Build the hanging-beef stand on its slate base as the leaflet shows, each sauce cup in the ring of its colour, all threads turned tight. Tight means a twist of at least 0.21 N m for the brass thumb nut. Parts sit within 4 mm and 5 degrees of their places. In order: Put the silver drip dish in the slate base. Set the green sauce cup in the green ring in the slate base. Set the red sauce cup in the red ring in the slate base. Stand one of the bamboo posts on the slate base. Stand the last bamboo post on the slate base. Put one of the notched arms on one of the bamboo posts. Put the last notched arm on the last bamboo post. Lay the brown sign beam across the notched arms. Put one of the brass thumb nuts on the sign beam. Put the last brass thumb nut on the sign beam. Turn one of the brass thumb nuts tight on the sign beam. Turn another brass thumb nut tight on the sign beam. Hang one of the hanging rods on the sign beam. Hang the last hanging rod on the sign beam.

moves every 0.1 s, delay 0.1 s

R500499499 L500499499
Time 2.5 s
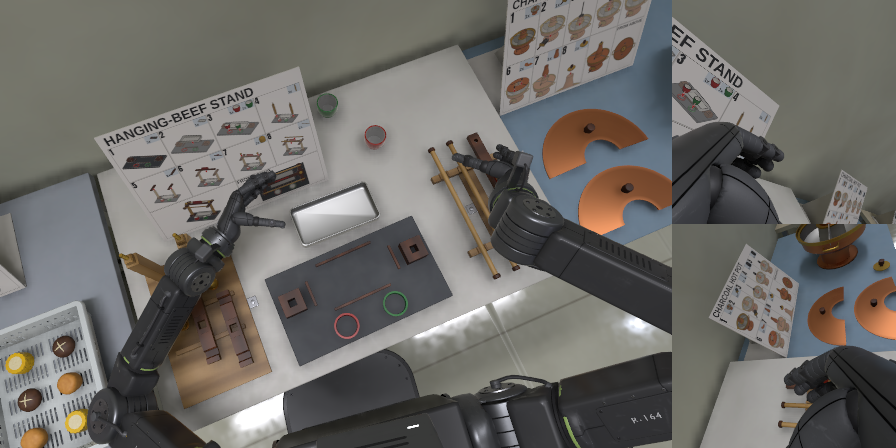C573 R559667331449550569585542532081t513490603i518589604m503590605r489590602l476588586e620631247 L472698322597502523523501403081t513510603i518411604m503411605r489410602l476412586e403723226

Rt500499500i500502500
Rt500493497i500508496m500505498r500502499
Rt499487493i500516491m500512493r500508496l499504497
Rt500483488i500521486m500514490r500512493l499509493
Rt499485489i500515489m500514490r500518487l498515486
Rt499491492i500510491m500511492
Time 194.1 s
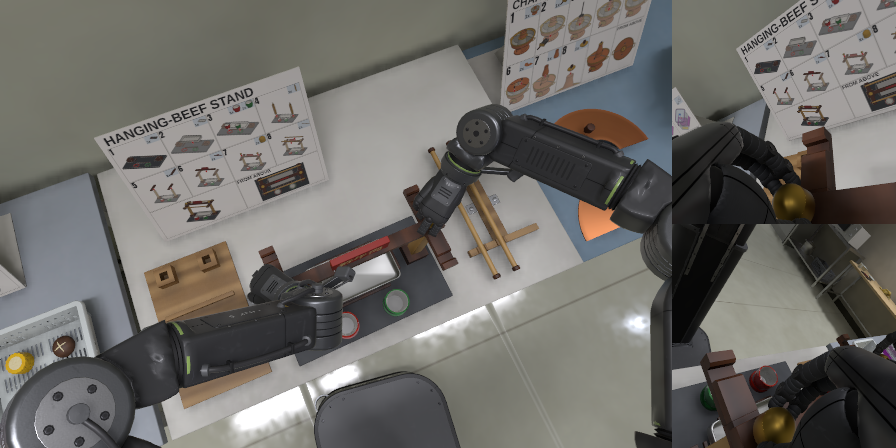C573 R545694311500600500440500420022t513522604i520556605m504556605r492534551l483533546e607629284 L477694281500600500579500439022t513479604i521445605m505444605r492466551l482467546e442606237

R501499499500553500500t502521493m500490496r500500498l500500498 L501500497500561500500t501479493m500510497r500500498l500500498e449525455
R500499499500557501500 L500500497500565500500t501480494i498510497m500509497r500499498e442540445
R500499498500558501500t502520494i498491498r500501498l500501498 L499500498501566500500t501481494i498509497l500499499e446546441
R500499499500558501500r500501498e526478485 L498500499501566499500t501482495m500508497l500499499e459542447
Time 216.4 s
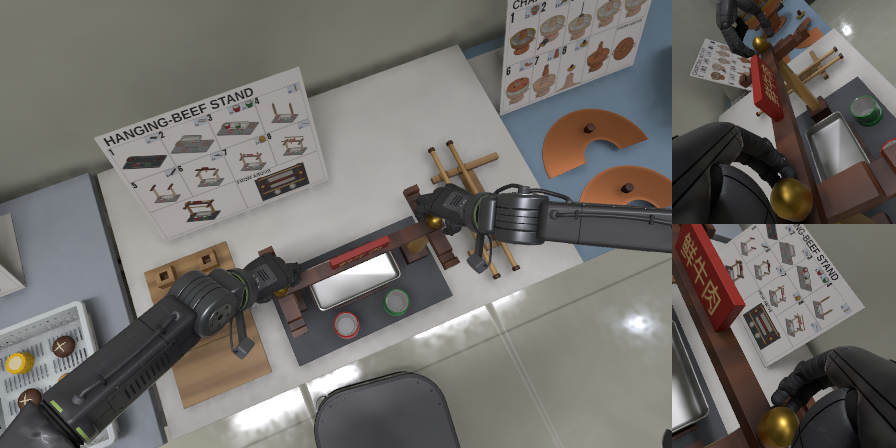C573 R546695310502600499418503557036t513514605i520563605m505563605r491534552l482533546e628620275 L476695280497600498426497433036t512485605i520436606m506436605r492466551l482467547e419621212

R499498501501449502500l500500502 L503497499502441499500l500500501
R499498500500445503500 L501497501503436499500l500500501
R500498499500442503500r500500502l500500501 L500496503504434500500r500500502l500500501e509514523
R500499498499441503500 L501497503504433500500l500500501e517505537
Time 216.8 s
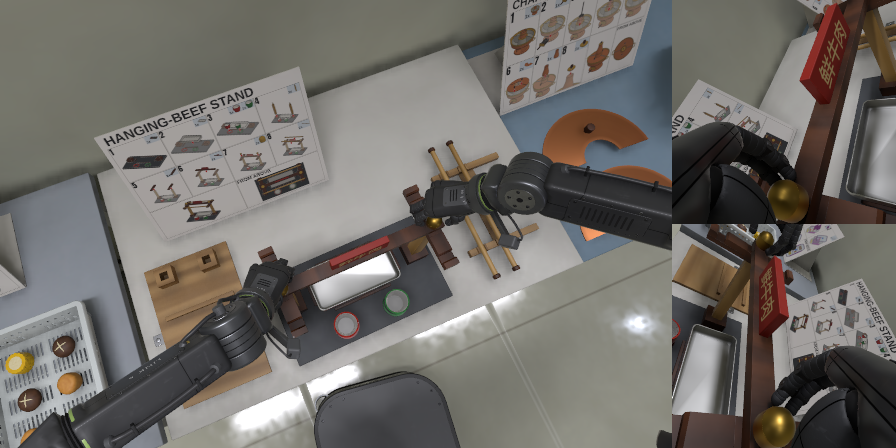C573 R546695311502600500400502504036t513515605i520563605m505564605r491534554l482532549e629627275 L477695279499600497481497402036t512485605i520436606m506436605r492466553l481466548e418627210

R499499498499441502500 L501498501503433501500r500500502e530488552
R499499498499441502500e456511518 L502499500501434501500l501501502e543464561
R499499498500442501500e450501518 L500498499501434502500e561440565
R499499499500451501500e453494515 L498497499501444503500e562440554
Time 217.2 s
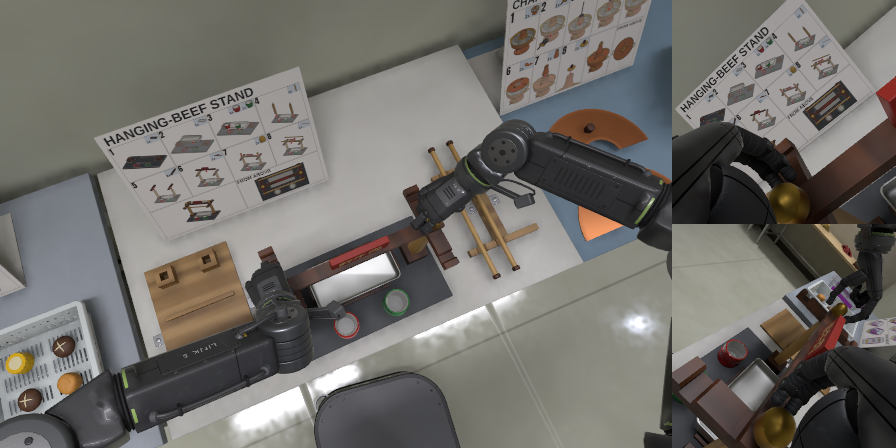C573 R545695311500600500419500442036t513515605i520563605m505564605r492534555l482532550e620634280 L478695280502600499552498415036t512485605i520436606m506436605r492466555l482467549e425625224

R500499498500464500500e461487511 L497496499501458504500e551454537
R500499498500478500500 L497497499500474503500e533474521
R500498498501489499500 L498498498
hold
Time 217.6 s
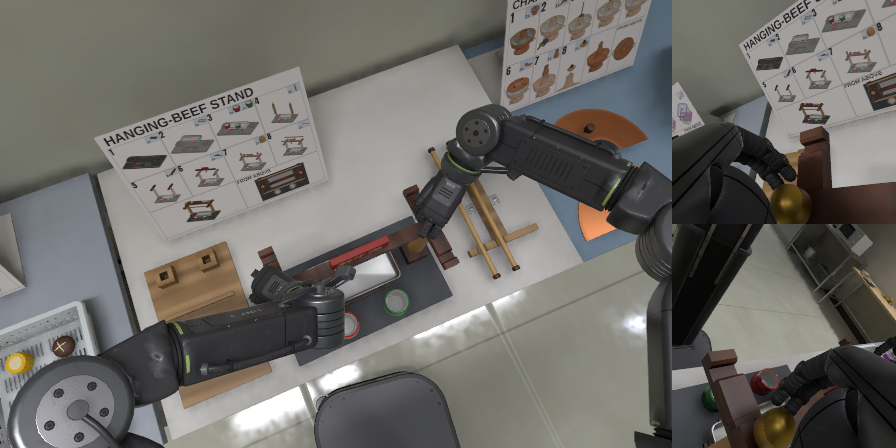C573 R545695311499600499448499415036t513515605i520563605m505564605r492534555l482532550e607631284 L477695281500600500585500447036t512485605i520436606m506436605r492466555l482468550e442608238

hold
hold
hold
Rt500504500i500496500m500496500 Lt500496500i500505500m500504500
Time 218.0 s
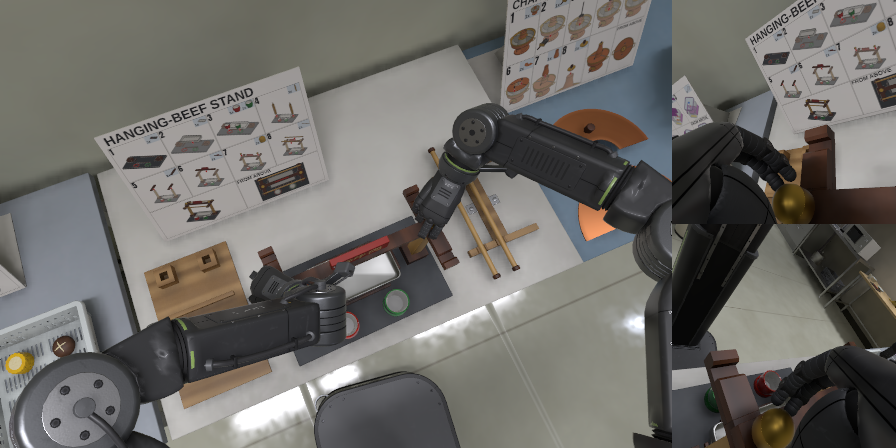C573 R545695311500600500449500414036t513515605i520563605m505564605r492534555l482532550e606630284 L477695280500600500586500449036t512485605i520436606m506436605r492466555l482468550e443608239

Rt500506500m500495500 Lt500495500i500506500m500506500
Ri500495500m500495500 Lt500495500i500507500
Rt500505500i499495500m500495500 Lt500495500i500506500m500506500
Rt500505500i500495500m500496500 Lt500496500
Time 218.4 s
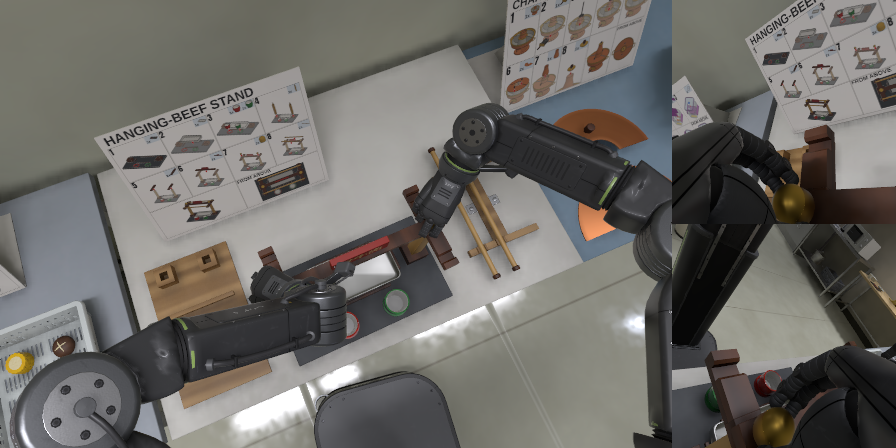C573 R545695311500600500449500414025t513520605i520558605m505558605r492534555l482532550e606630284 L477695280500600500586500448025t512481605i520443606m506442606r492466555l482468550e443608239

Rt500505499i499498500m500498499 Lt500498499i500503499m500502499
Rt501514496i499495499m500495498r500500498l500501499 Lt501489497i499506498m499504498r500500499l500499499
Rt502522492i498492497m500491496l501500498 Lt502481494i498510496m499508496r500500497l500500498
R500500499500502500500t502522493i499490497r500500498 L500499499501502500500t502477493i498511496m499509496l501500498
R500499498500508500500t503522493i499488496m499488496r500500498l501501498e504497499 L500499499500509500500l501500498e500493497
R500499498500518500500r500500498l501500498 L500499499500520500500i499512496m500509497r500500498l501500498
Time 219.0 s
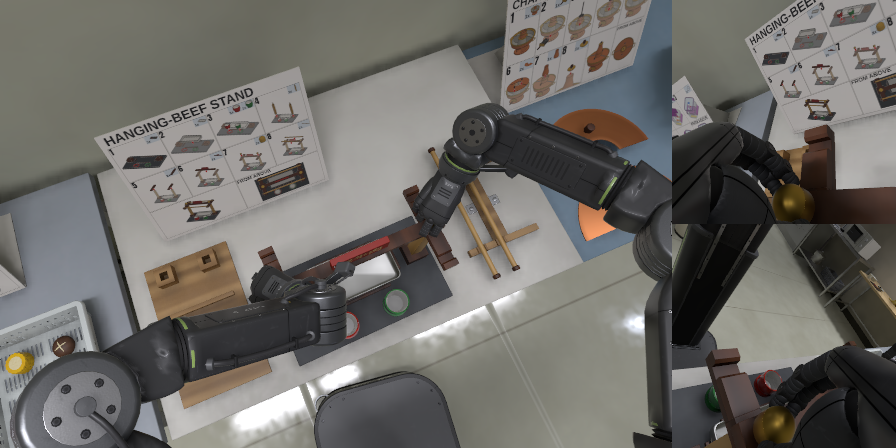C573 R545695311500600500448500415022t512523604i520557605m505557605r492534553l482533548e607630284 L477695280500600500585500447022t512479604i520444605m505444604r492466553l482467548e443607238

R501499498500533500500r500500498 L500499498500537500500r500500498l500500498
R501499498500546500500r500500498l500500498e535491489 L501499498500552500500r500500498l500500498e462507467
R500499498500554500500 L501499497500561499500e449525454
R500499498500557501500i498489497m500490496r500500498l500500498 L500499497500565499500i498512497r500500498l500500498e443540444
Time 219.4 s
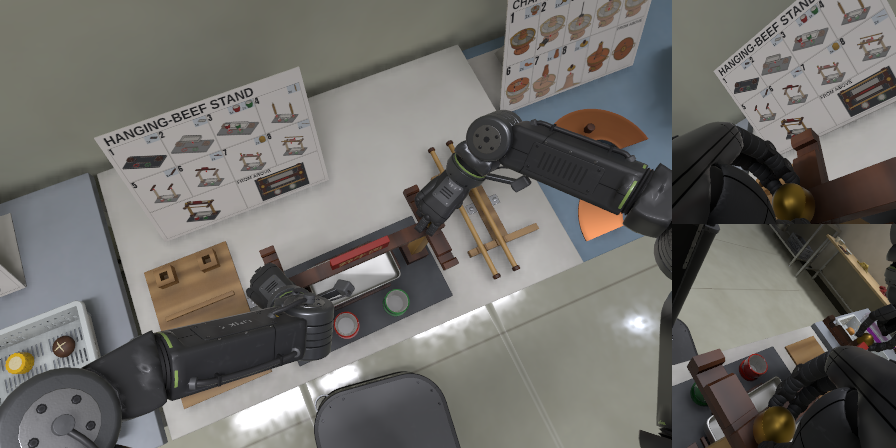C573 R545695311500600500426500433021t512522604i521557605m504556605r492534551l483533546e613629282 L477695281500600499563500423022t512479604i520444605m505444605r492466551l482467546e438606233

R500499498500558501500 L499499498501567500500e448545441
R500499499500558501500t503521493r500500498l500501498e525479486 L498499499501566500500e460541447
R500499499500554501500e515476489 L498500499502561499500t502480494m500508498r500499498l500499499e474530459
R499499499500550502500 L498500499501557499500t502481495i498511497m500507498
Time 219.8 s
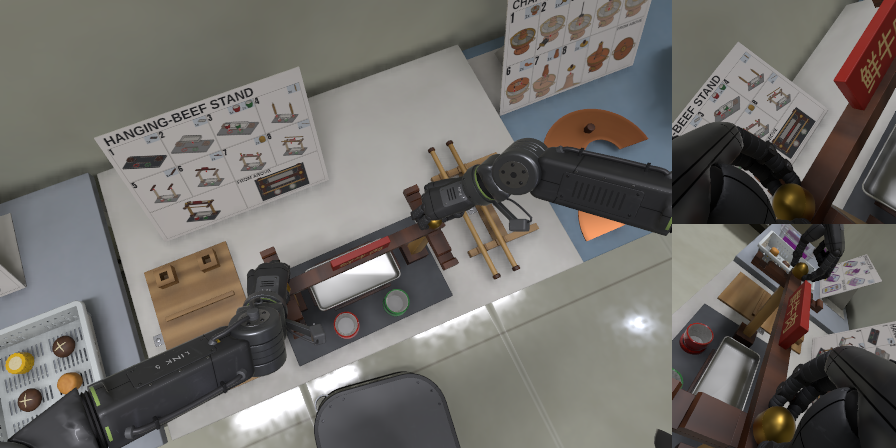C573 R546695311502600500400502499021t512522604i520557605m504556605r492534549l482533544e626620276 L477695280499600498486498401022t512479604i520444605m505445605r492466549l482467544e420620213

R500499498500544502500r500501499l500501500e483454497 L499499500502551498500t502482495m500506498e496500490
R500499497500539502500e484465498 L499499502502545498500t502483495i498510497r499499499l500499499e498504499
R500499497499536501500 L499499502501541498500t501485495m500505498e498516500
R499499498500537501500 L499499501501542499500t501486496i499509497
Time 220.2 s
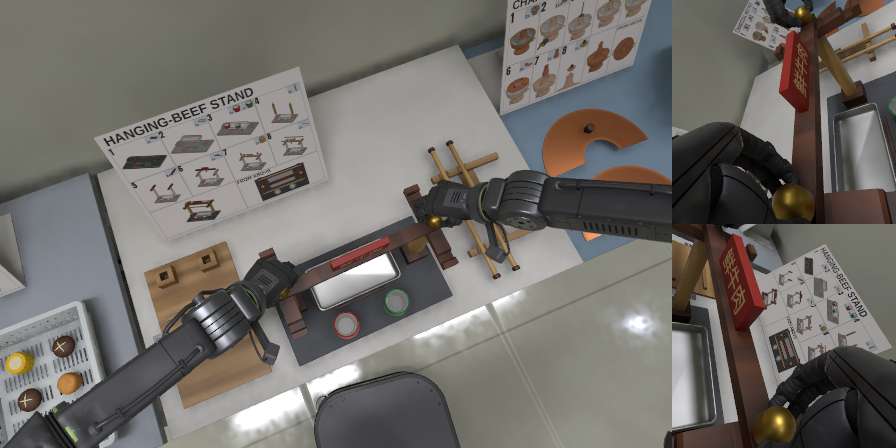C573 R546695311501600500412501547021t512522604i520557605m504556605r492535548l482535543e622609275 L477695280499600499435499424022t513479604i520444606m505444605r492465548l482466543e418622210

R500499499501544501500m501491497r500501499 L501499499500550499500t501485496r500499499
R501499501501552501500 L502499499500558499500t501481494i499511497m500506498l500499500
R501499501501557501500e483519512 L502499499500564498500t501478493i498512497m500507498
R500499501501559500500 L502499499500567498500e523513542
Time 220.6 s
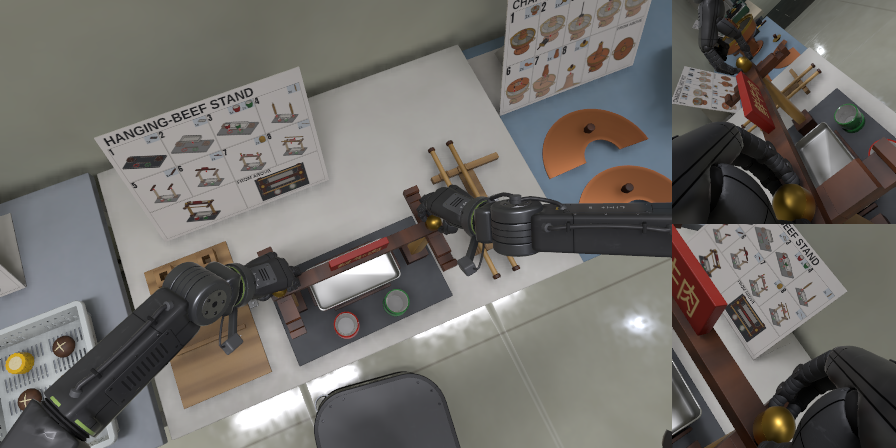C573 R546695311500600499444501583022t512522604i520557605m506556605r492536547l482535543e623616277 L476695280498600500405498470022t513479604i520444605m505445605r491464547l482465543e420629216

R499499500501559500500t503520494l500500499 L501499499499567498500m500508497
R499499499501554499500i498490498e459501515 L502499499499561499500t502480494m500508497e531497545
R500499498501537499500t503519494 L502498499499542499500t501482494i499512496m500507497
R501499498501520499500m499491497 L501498499499523500500t501483495i499511497m500506498
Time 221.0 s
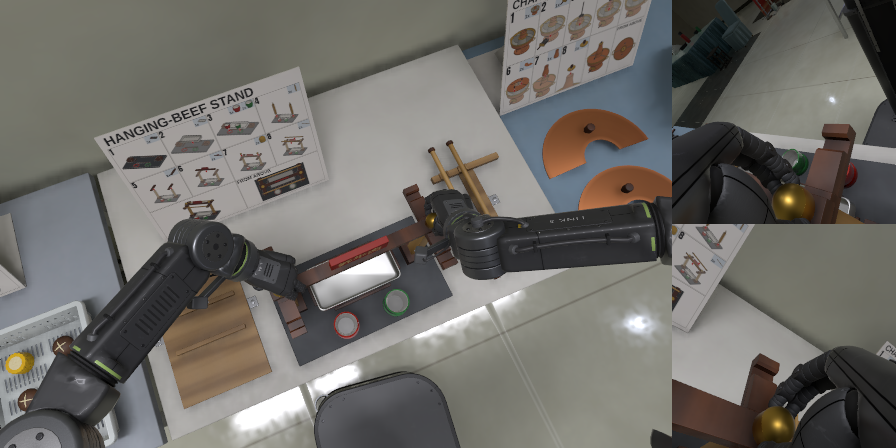C573 R545695311499600499503501600022t512522604i520557605m506556605r492536547l482535542e612617281 L477695280500600500408500539022t512479604i520444606m505444605r492464547l481465543e428630228

Rt503518494i499491497m499492497 Lt501484495i499510497
R501499498t503517495 Lt501485496m500505498
Rt503516495m500493497
Rt502515496i499492498m500493498 Lt501487497i498508498m500505499
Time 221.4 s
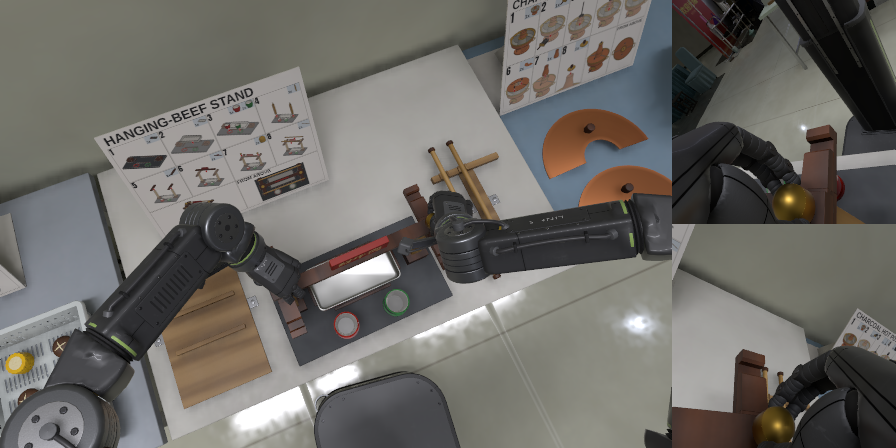C573 R545695311500600500514500599022t512522604i521557605m505556605r492536547l482535542e610617282 L477695280500600500414500551022t512479604i521444606m505444605r492464547l481465543e430630230

R500499499500498500500t501507498i499497499m500497499 L501499499501498500500t500494499i499504499m500502499
R500499499500493500500t499500500i500501500m500501500 L501499499501496500500t500500499i500499500m500499500
R501499499500480500500t500499500i500501500m500501500e515496495 L500499499500489500500t500501500
R501499499500465500500t500499500i500502500m500502500 L500499499500480500500t500501500i500498500m500498500e492496489
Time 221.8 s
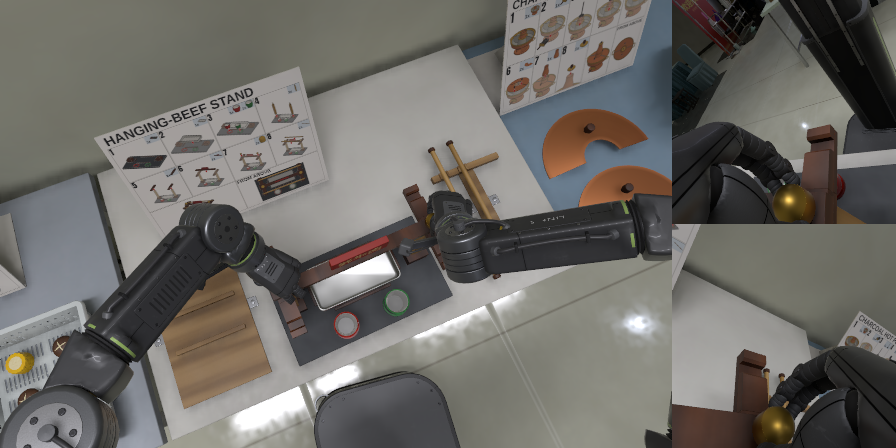C573 R545695311500600500510500600024t512521604i520558605m505557605r492536547l482535542e611617281 L477695280500600500413500548025t512480604i520443606m505443605r492464547l481465543e429630230

R501499499500452500500t500498500i500502500m500502500e538506487 L500499499500472500500t500502500i500498500m500498500
R501499498500445500500t500496500i500504500m500504500 L501499498500469500500t500503500i500496500m500496500
R501499498500443501500t500494500i500504500m500505500r500500503l501498502e538514485 L501499498500467500500t501505500i500494500m500495500r500501503l501502502
R502499499500442501500t500496500r500499503l500499504e530512487 L501499499500467500500t501503500l500501502
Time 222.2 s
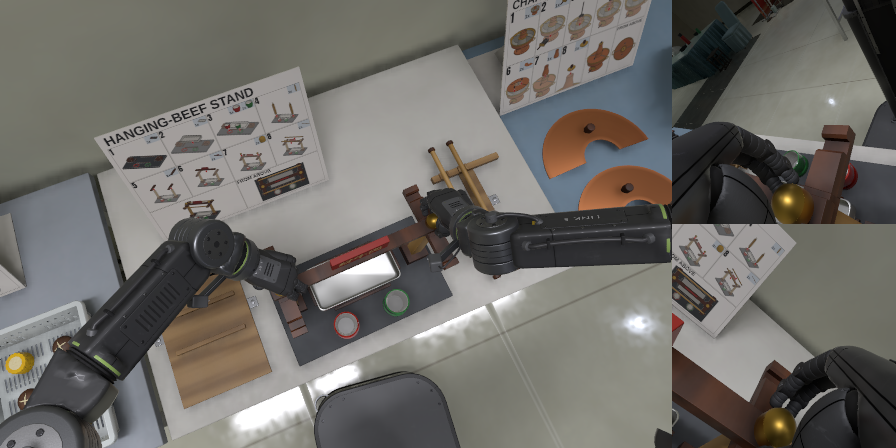C573 R545695311501600499459501591030t512518604i521561605m505560605r492536547l482535542e620617278 L477695280499600500402500521030t511483604i521440606m505440605r492464547l481465543e426628225

R501500499500443501500r500498506e523512490 L500499499501468500500r500502506l500501504
R501499501501445502500r500499503l500500505 L500500499501469499500m500499500r500501503l500501502
R500498502501455503500i499500500r500500503e506511498 L500499499501475499500l501502503
R499497502501472503500r500500502l501499503 L500499499500484499500r500500502l501501503
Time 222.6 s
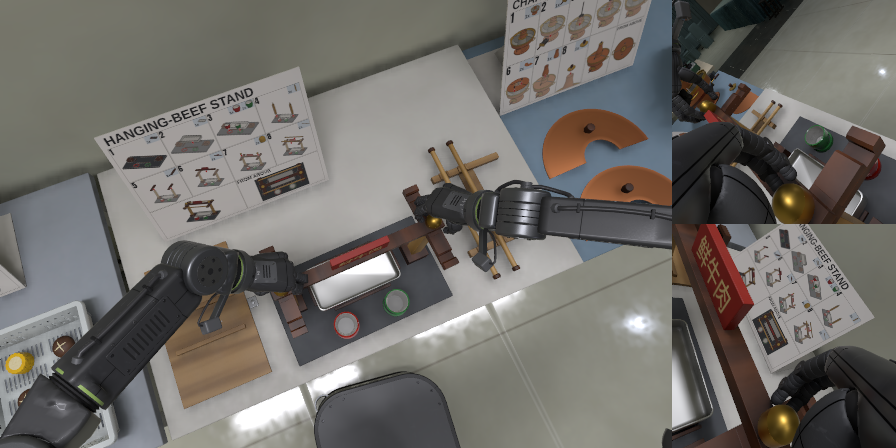C573 R546695310502600499413503550036t512515604i520563605m505564605r492534552l482533547e629620275 L477695280499600500401499485036t512485604i520436606m505437605r492466552l482466546e422626218

Rl500500501 Lr500501502l501500503
Rr500500502l500500501 Lr500500502
Lr500500502l500500501
Rr500500501
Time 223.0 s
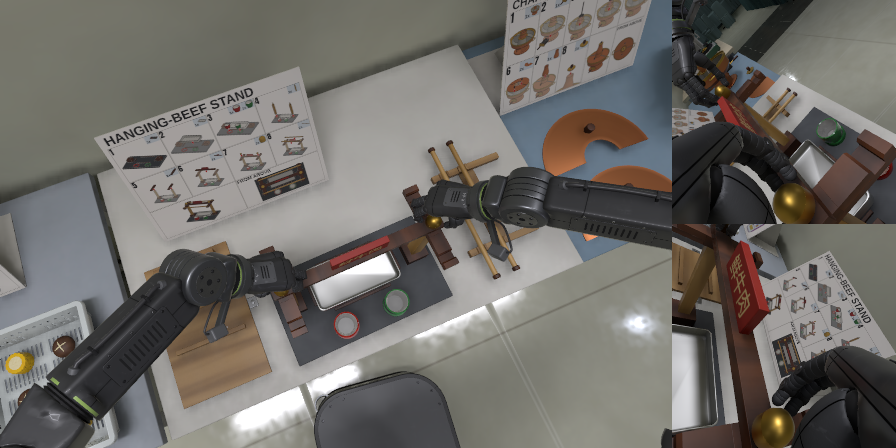C573 R545695311500600500406500534036t512515604i520563605m505564605r492534554l482533550e629622275 L477695281500600500403500475036t512485604i521436606m505437605r492467554l482467549e421626216

hold
R500499498500498500500 L501500498500497500500
R500499498500488500500 L500500499500480501500
R501499498500477500500 L500500499500461501500
R500499499500471501500 L500500498501450501500e495481485
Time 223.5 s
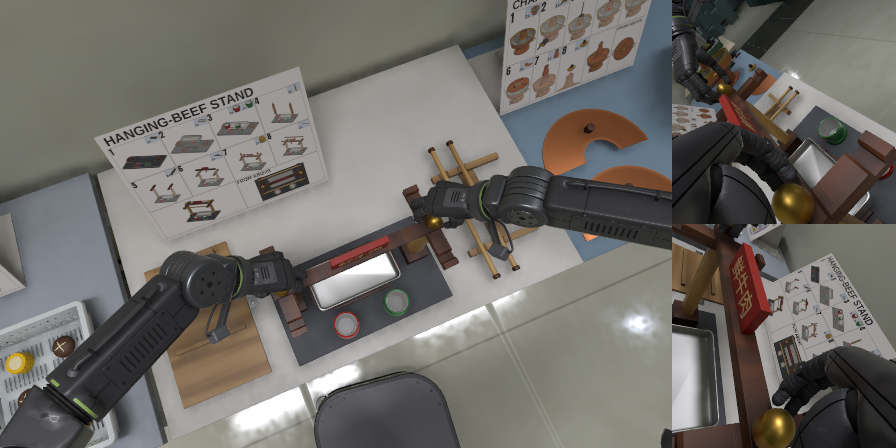C573 R545695311500600500404501528036t512515604i520563605m505564605r492534555l482533550e630624275 L477695280499600499407499464036t512485604i520436606m505437605r492466555l482467550e420624214

R500499499500469501500 L502499497501448500500e494491485
R500499499500468501500 L504498497501447499500e492511485
R500499499500466501500 L503498499501443499500e495525493
R500500499500463501500 L501498501502437499500
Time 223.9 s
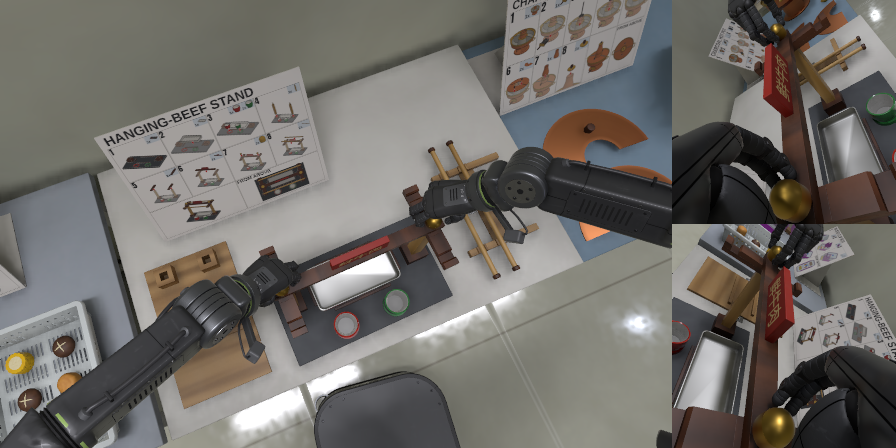C573 R546695311500600500400500493036t512515604i520563605m505564605r492534555l482533550e627630276 L477696279498600498441497419036t512485604i520436606m505436605r492466555l482467550e418624209

R500500499500462501500 L499497503504433500500
R500500499500461501500 L499497503504432500500e513511530
R500499499500461500500 L501497502503432500500e523496545
R500499499500461500500 L502497501502433500500e537472558
